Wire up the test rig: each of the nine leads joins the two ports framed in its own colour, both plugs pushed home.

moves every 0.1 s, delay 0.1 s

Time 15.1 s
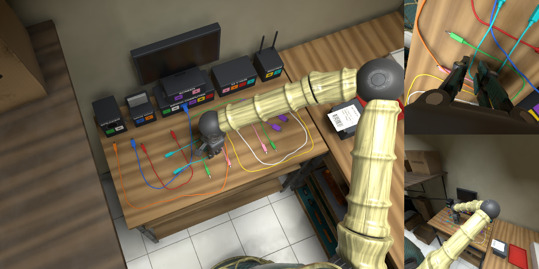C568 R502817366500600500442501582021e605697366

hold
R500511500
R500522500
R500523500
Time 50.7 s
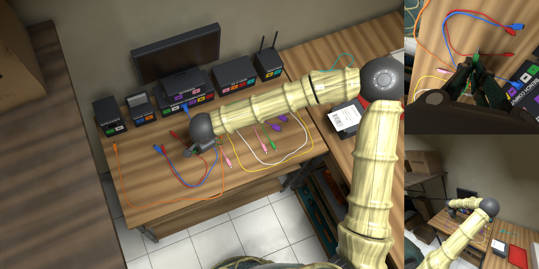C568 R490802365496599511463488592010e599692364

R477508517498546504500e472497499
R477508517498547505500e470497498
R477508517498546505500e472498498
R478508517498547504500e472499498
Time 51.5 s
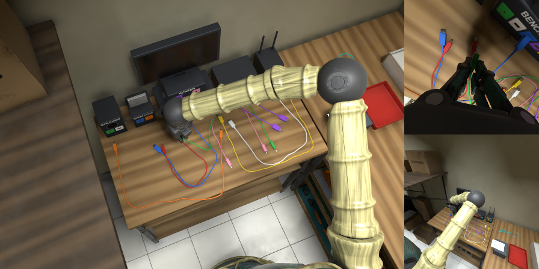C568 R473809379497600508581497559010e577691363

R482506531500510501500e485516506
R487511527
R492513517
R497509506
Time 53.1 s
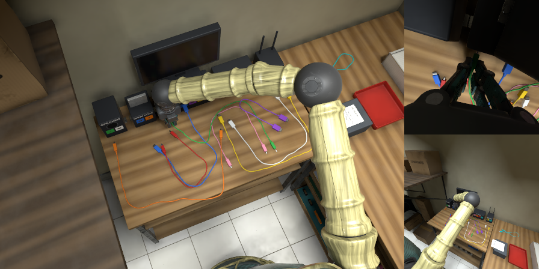C568 R463814396498600506593500537010e567700366

R495499513e501505502
hold
R497500508
R498500505
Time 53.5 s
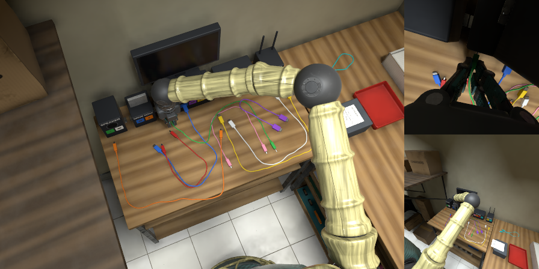C568 R463814396498600505593500537010e567701366

R499499504
hold
hold
R498499504501500501510
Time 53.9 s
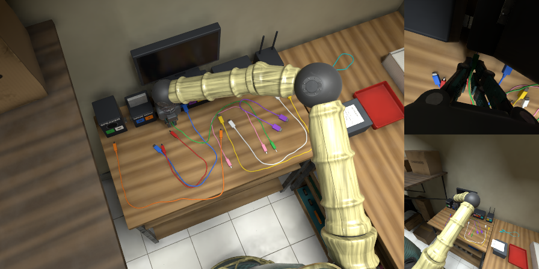C568 R463814396498600507593500537010e567700366

R498499504501500501507
R499499502
hold
R500500498
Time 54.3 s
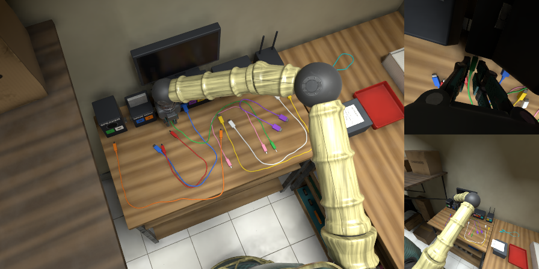C568 R463814397497600507593500537017e568700366

R501503497
R501503497
R501501498
hold
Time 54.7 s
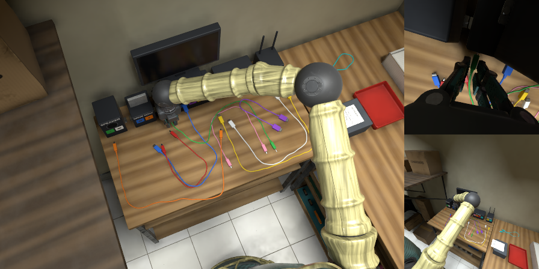C568 R463815396497600508593500537017e568700366

hold
R500500500500500500483
hold
hold
hold
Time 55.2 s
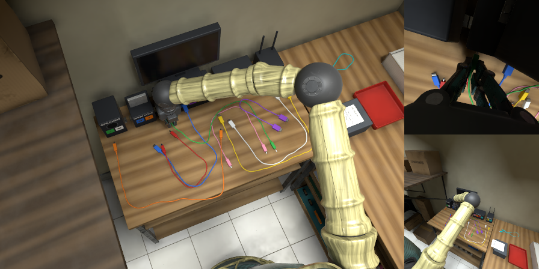C568 R463815396497600508593500537010e568700366

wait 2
R498499504
R496499509
R495500512
R494499515
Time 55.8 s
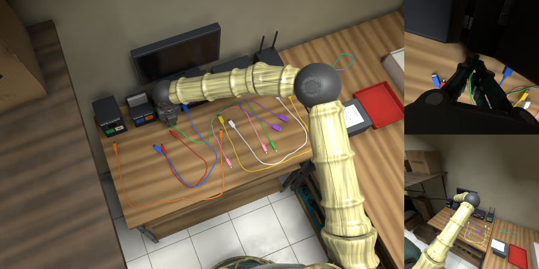C568 R463815397496600509593500537010e567700366

R495498514
R496498512
R498497507
R500497502
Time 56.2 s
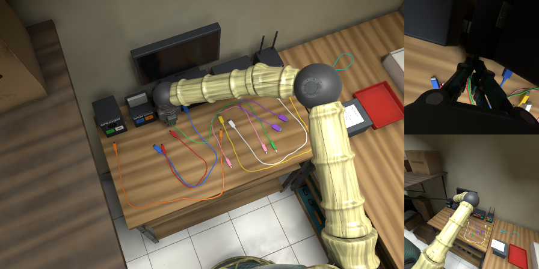C568 R462815398495599512593501536010e567699365

R500497501e502508505
Re501509505
hold
hold
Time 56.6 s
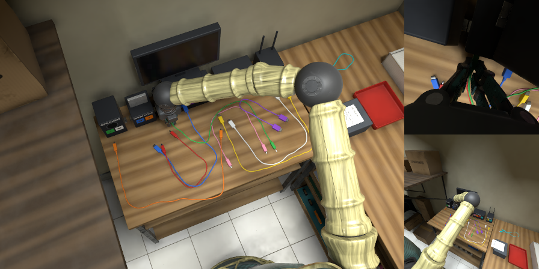C568 R463815397495599511593501537010e567699366

R499498503497499498510
R499498503498499498507
hold
R499498502497500498500
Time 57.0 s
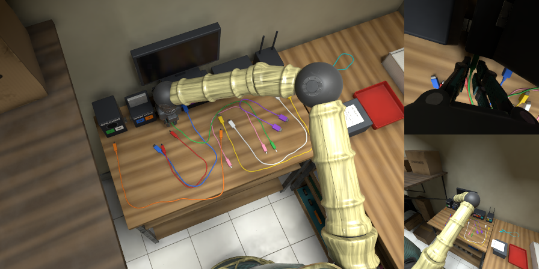C568 R463815397495599510593501537017e567699366

R499497502
R499490501
R499482499
R495481491496500498500e500498499
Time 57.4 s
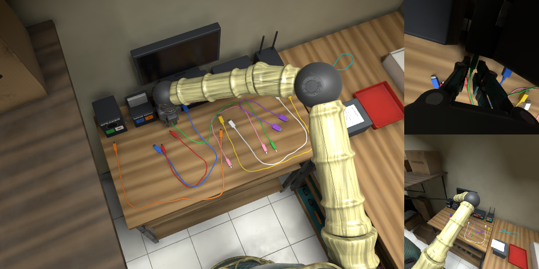C568 R463814397496599510593500537017e567699365

R491491481495501497500e494503500
R483504474494501497500
R478515470494501498500
R481521473496501499500
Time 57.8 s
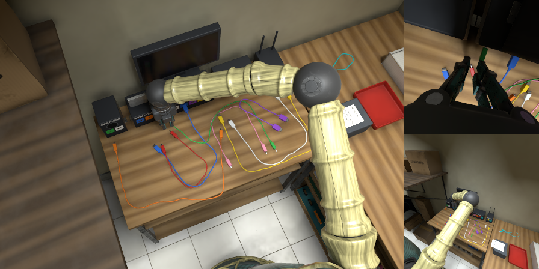C568 R457811389499600502593500536017e561700364

R489521480
R496514488
hold
R500500500
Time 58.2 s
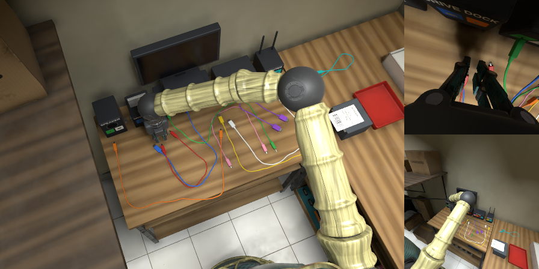C568 R453818382500600500594500535017e557702364

hold
hold
hold
R498508502e498510504
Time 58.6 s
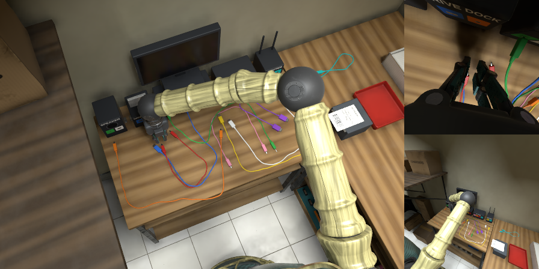C568 R453818382500600500594500535017e557702364

R497517504500499499500
R499519501
R501513495
R504505490
